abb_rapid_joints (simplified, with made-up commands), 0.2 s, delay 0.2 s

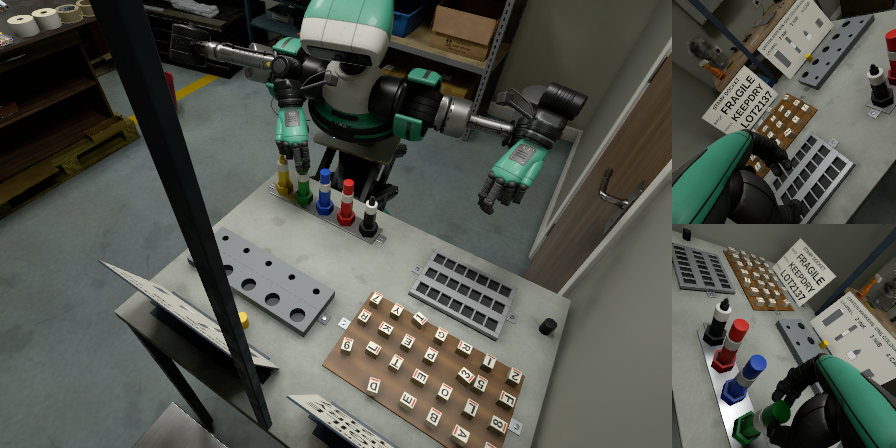R joints 135 41 -88 128 90 -71 63, 410 8 1001, -3 5 -100, 87 50 0, 21, tips 14 26 125, 24 61 126, 6 63 125, -10 43 56, -22 42 51. L joints 146 99 -86 106 102 -97 -14, 402 466 1065, 3 7 -100, -92 39 0, 35, tips 15 -24 124, 24 -73 125, 6 -74 124, -10 -40 65, -21 -39 59. Torso joints 138. Base. Camera 1084 399 1639, -61 -26 -75, -43 90 3
T_ROB_R: MoveAbsJ [135.3,41.4,-88.0,127.6,90.5,-71.4,63.0], v10, fine, tool0;
T_ROB_R: g_MoveTo 21.4;
T_ROB_R: Set_thumb [14.5,25.8,124.6];
T_ROB_R: Set_index [24.4,61.4,126.2];
T_ROB_R: Set_middle [6.2,62.8,125.3];
T_ROB_R: Set_ring [-9.9,43.2,55.5];
T_ROB_R: Set_little [-21.8,41.8,50.5];
T_ROB_L: MoveAbsJ [146.3,99.5,-86.4,105.5,102.1,-97.1,-13.6], v10, fine, tool0;
T_ROB_L: g_MoveTo 34.7;
T_ROB_L: Set_thumb [15.4,-23.7,123.6];
T_ROB_L: Set_index [23.6,-72.9,125.0];
T_ROB_L: Set_middle [6.3,-73.8,124.5];
T_ROB_L: Set_ring [-10.0,-40.1,64.9];
T_ROB_L: Set_little [-21.2,-39.3,58.6];
Set_torso [138.2];
Set_base [0.0,0.0,0.0];

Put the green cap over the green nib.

T_ROB_R: MoveAbsJ [137.8,43.2,-84.4,125.5,95.7,-75.7,59.6], v150, fine, tool0;
T_ROB_R: g_MoveTo 39.6;
T_ROB_R: Set_thumb [14.4,17.4,124.6];
T_ROB_R: Set_index [24.4,74.5,125.9];
T_ROB_R: Set_middle [6.3,73.7,125.3];
T_ROB_R: Set_ring [-9.9,41.2,59.5];
T_ROB_R: Set_little [-21.8,40.8,53.5];
T_ROB_L: MoveAbsJ [140.7,98.3,-88.9,96.4,94.3,-88.2,-24.5], v300, fine, tool0;
T_ROB_L: g_MoveTo 41.6;
T_ROB_L: Set_thumb [15.4,-18.6,124.4];
T_ROB_L: Set_index [23.9,-74.6,125.2];
T_ROB_L: Set_middle [6.5,-75.5,124.7];
T_ROB_L: Set_ring [-10.0,-40.1,66.2];
T_ROB_L: Set_little [-21.0,-39.3,59.6];
Set_base [0.0,-0.1,0.0];
